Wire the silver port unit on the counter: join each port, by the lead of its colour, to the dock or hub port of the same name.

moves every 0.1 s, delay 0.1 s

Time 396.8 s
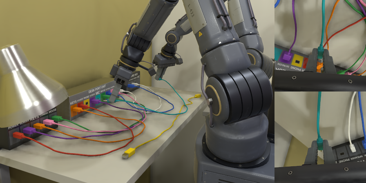C514 R523574586471591531426500433011e591473531 L475573488458591503493500400011e528471432

R481501518500482500500 L494503548500519500500
R482502516501483500500 L494504545501518500500
R483504515501484500500 L493506540501517500500
R485507511500487500500 L492508530501515500500
R486511508500490500500 L491512520501512500500
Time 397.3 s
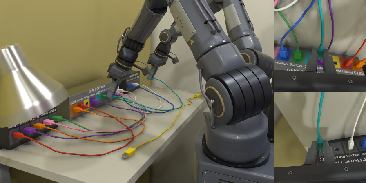C514 R514576595464591522448500415011e590482542 L471576510461591515463500407011e520480440

R490511505500493500500 L491512510501508500500
R492508502501495501500 L493510504500505500500
R496505501 L496505501500503500500
L499502500
R501499499500500500500
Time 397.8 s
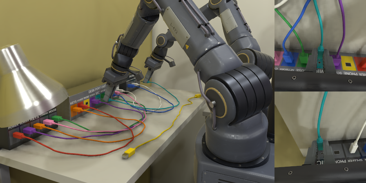C514 R510581597462590520454500411011e588487546 L468580514463591519455500411011e516484442

hold
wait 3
R500498498 L501498498
hold
L500499498
hold
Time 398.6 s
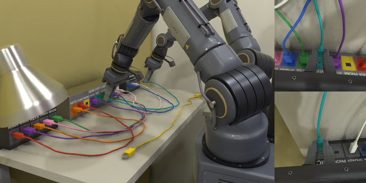C514 R510580596462590519455500411011e588487546 L468580513463591519455500411011e516483442

hold
R499499499 L499499499
R497499500500500499500 L497499500
R495499501 L495499501
R493499502 L493499502500500501500
R491499503 L491499503
R491499503 L490499503
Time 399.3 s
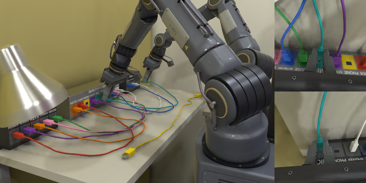C514 R508580598463591519455500411011e585488547 L466580514462591519455500411011e514485443

R493498503 L492499502501500500500
R493498503501500501500 L493498502
L494499502
hold
hold
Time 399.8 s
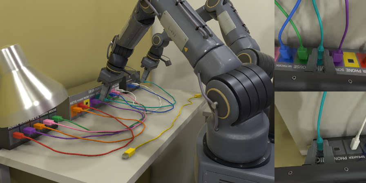C514 R506580598464591518455500411011e584490548 L464580515463591519455500411011e513487443

hold
R492498504502500503500 L492498503501500503500
R488498506502500504500 L488498505502500504500
R485498507502500504500 L485498506
R482498508503501505500 L482498508503500504500
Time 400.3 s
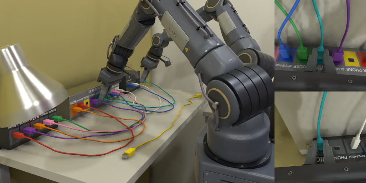C514 R505581599463591518455499411011e583491549 L463580516462591519455499411011e513488444

R481498509 L482498508
R482498509 L483498508
R483498509 L485498507503501504500
R485498508
R489498505503500503500 L489498504503500503500e499499497
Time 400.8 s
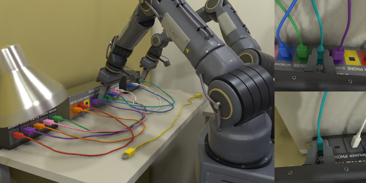C514 R504581599462591519455499411011e582492549 L462580516461590519455499411011e512489445

R494498503502500502500 L494498502502500502500
R499498500501500501500 L498498499501500501500
R502498498500500500500 L502498497501500500500
R503498498 L503498497
R503498497 L503498496500500500500
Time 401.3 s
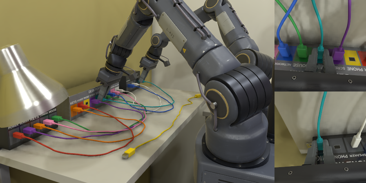C514 R504581599462591519455500411011e583490548 L462580516462590520455501411011e512487443

hold
hold
R502498498 L502498498500500500500 B500500500
L502498498
hold
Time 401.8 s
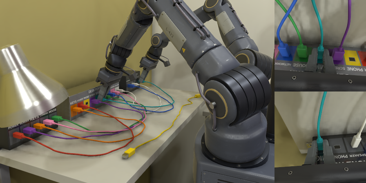C514 R504581599462591519455500411011e583490548 L462580516462590520455500411011e512487443

hold
R501498498500500500510 L501498498500500500510
hold
hold
hold
R501498498
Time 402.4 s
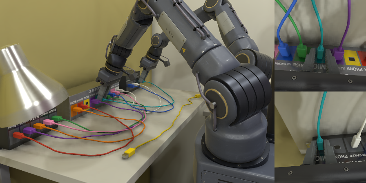C514 R504580599462591519455500411021e584490548 L462580516462591519455500411021e512487443

R503496498500501500500 L503497498500499500500
R506493497500504500500 L505493496500497500500
R509487496500507500500 L508486492500493500500
R510482495500510500500 L508482488500489500500
R514481492500513500500 L509482480500485500500
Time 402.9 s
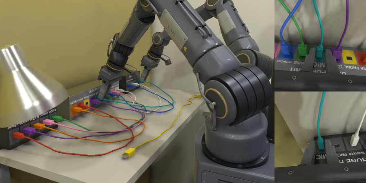C514 R507577598463591521449500414021e585485545 L464576514461591517461500408021e516483442

R518485489500516500504 L508486471500483500504
R521490487500518500500 L508491465500482500500
R522492486500519500500 L509493461500481500500
R523494486500518499500 L509495460499481500500
R524494485500519499500 L509495458499480500500
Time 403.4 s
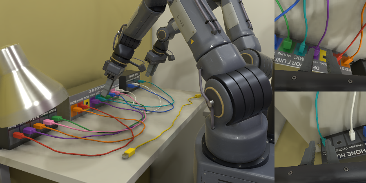C514 R516571593471591531426499433025e587475534 L468571499458591504491500400025e524475436

R524495484500519500500 L510496457500480500500
R526497483500519500500 L511497456500480500500
R529499481500519500500 L513500454500481500500
R531501480500519500500 L514502453500481500500
R531502480500519500500 L514503453500481500500
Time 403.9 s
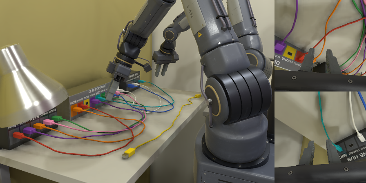C514 R530570585483591539408500461025e590468524 L474570477459591490526501403025e531469429

R532503479500519499500 L514503453499481500500
R533504478500519499500 L515504451499480500500
R533503478500519500500 L516503452500480500500
R533504479500519500500 L516504452500480500500
R533504479500519500500 L515504453500481500500
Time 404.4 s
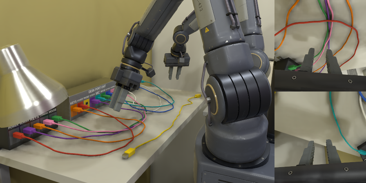C514 R546572574497591542400500493025e596465517 L481572453465591476557501418025e536464421

R531506479500519500500 L514506455499481500500
R529507480500520500500 L514507458500480500500
R527509481500520500500 L514509460500480500500
R527509483500519500500 L513509461500481500500
R526509483500518500500 L513510462500481500500
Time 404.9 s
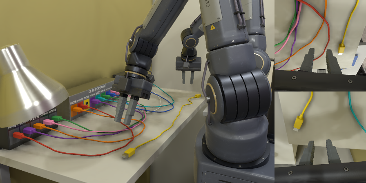C514 R561576565511591541404500527025e600464515 L489576431475591466582501442025e537462415

R524509483500517500500 L513509465500482500500
R519507486500514500500 L510507472499486500500e495500494
R513505491500509500500 L507504481499491500500e495500495
R507502495500505500500 L504502490500495500500e498500498
hold
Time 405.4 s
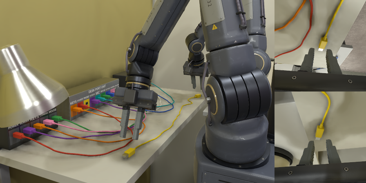C514 R571580558520591537413500549025e600464515 L493580417484590460593500464025e536462413

L501500499
hold
R500499499500500500503
R500501499500502500500 L500501499500503500500
R500504499500505500500 L500503498500506500500
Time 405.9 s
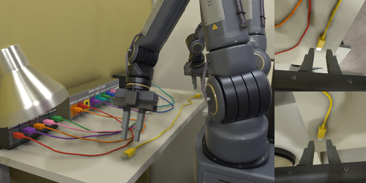C514 R571580558521591537414500551025e599464515 L493580417484590460593500464025e536462413

R499508500500509500500 L500507497500510499500
R498511500500511500500 L501511497500513499500
R498514499500510500500 L501515497500511500500
R499516499500506500500 L501517498500507500500
R501513499 L500514499
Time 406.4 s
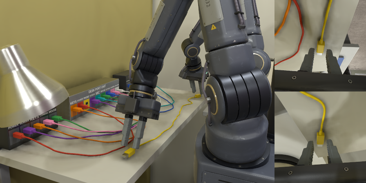C514 R570586558527591533422500563028e589466519 L493586416478590463586500448025e535463418

R501509499 L501509499500501500500
R501504498500500500500 L501504499
hold
R500499499
R500499499500500500472 L501500499501500500475
hold
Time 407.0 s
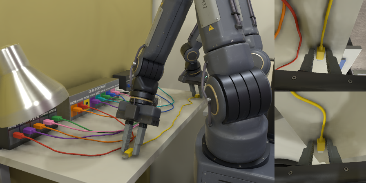C514 R570589558527591533423500563028e586467520 L493589416478590464585500448025e534465421

hold
L500499499
hold
hold
hold
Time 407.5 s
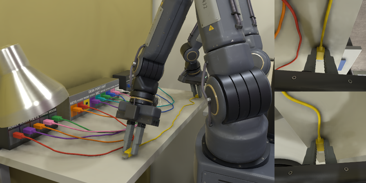C514 R570589558527591533423500563015e586467520 L493589416478591464585500448015e534464420

R501495500500498500500 L500496499500502500500
R500490500500495500500 L500491499500504500500
R498483501500490500500 L499485503500508500500
R494478502500486500500 L497481508500511500500
R487478506500482500500 L493480516500514500500
R480483510500481500500 L490482523500515501500
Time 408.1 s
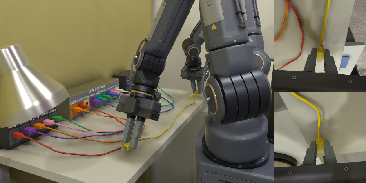C514 R568582559522591536414501550015e596464516 L492583418474591467578500437015e537461411

R475489513500481500500 L488485529500516501500
R473491514500480500500 L486487534500517500500
R472492513501480501500 L486488536500517500500
R471492513501480501500 L485489538500517500500
R471492513500481500500 L486490538500517500500
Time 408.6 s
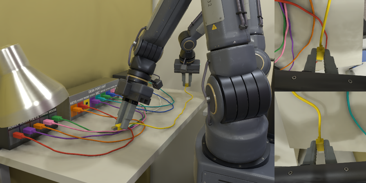C514 R555577566507591542401500517015e595465517 L485575435465591476556500417015e537461412

R472492513500481500500 L486491538500517500500
R472492513500480501500 L486491538501517500500
R472493513500480501500 L486492538501517500500
R473495512500480500500 L486496536501517500500
R475498510501480500500 L487499534500517500500
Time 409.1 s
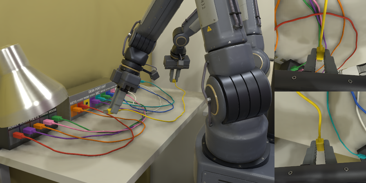C514 R540573573493591541401500483015e592466520 L478571455460591487529500404015e533464417

R476499510501480500500 L487501534500518500500
R476500510500480500500 L488502533500518500500
R476500510500480500500 L488503532501517500500
R476500509500480500500 L488503532501517500500
R476500509500480501500 L488502533501517500500
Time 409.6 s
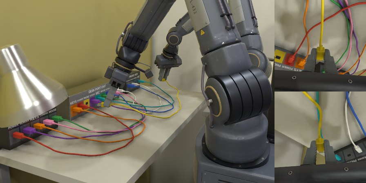C514 R527574579479591536414500450015e589470526 L471573473458591500499500400015e526468423

R476500509500480501500 L488502533500517500500
R477500509501481500500 L489503531501516500500
R477500509501480500500 L489504530501516500500
R478502508500481500500 L489506525501514500500
R479504508500482500500 L489508522500513501500
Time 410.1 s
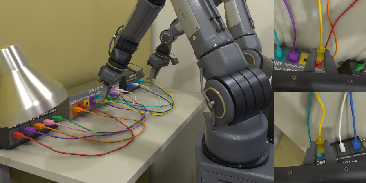C514 R515574584468591527436500423015e587476535 L465574489460591512470500405015e518474428

R481509507500485500500e496519522 L490510516500511501500
R484512505500489500500e495519520 L491511511500508500500
R489511503501493500500 L492510505501505500500
R493508501501495501500 L495507502501503500500
R498504500 L498503500
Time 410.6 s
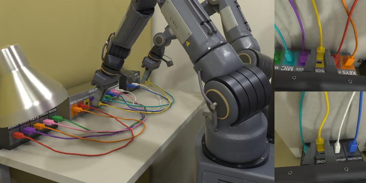C514 R506580588463591520453500411015e585484543 L460580496462591519456500410015e512479431

R500501500500499500500 L500501500500501500500
hold
L500499498
hold
hold
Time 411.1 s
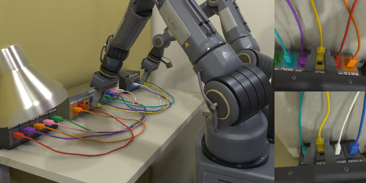C514 R506581588462591519455500411015e585484544 L459581497462591519455500411015e511479431

R499499499 L499500499
R497499500 L497500500
R495499501 L495499501
R493499502 L493499502
R492499502 L491499502
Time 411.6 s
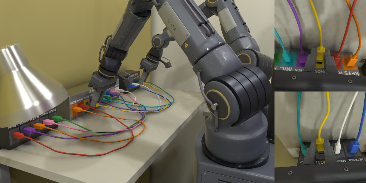C514 R504581589463591519455500411015e583485545 L457581497462591519455500411015e510480432

R492498503 L491499503
R493499502 L493498503
R492499503 L493499503
R493499503501500502500
hold
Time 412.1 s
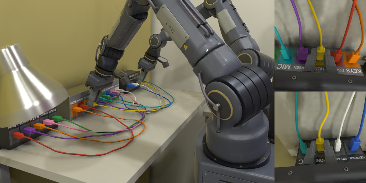C514 R502581590463591518455500411015e582487545 L455581499463591518455500411015e508482432

hold
hold
R491499503501500502500 L492499503502500502500
R487499505502500503500 L487499505502500503500
R483498507502500504500 L484499507502500504500
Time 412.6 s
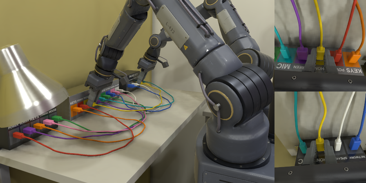C514 R501581590463591519455500411015e581488546 L455581499463591519455500411015e508483433

R481498509503500505500 L482499508503500504500
R480498509 L482499508503500504500
R480498510 L484499507503500504500
R481498509503500505500
hold
